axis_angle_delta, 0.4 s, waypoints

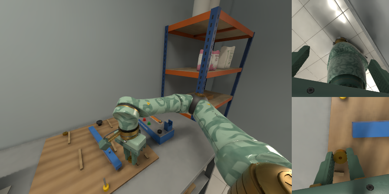R 453 -220 66, 0 0 -100, 98 18 0, 24. L 331 350 63, -7 -1 -100, 49 -87 -3, 110. Base. Head -46 20. Camera 223 -67 420, 65 -67 -35, -72 -70 0

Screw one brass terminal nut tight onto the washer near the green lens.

right position: 0.0 0.0 2.9; rotation: -0.49 0.86 -0.10 0.1; gripper: 0.0
left position: 0.0 0.0 0.0
base: 0.0 0.0 0.0
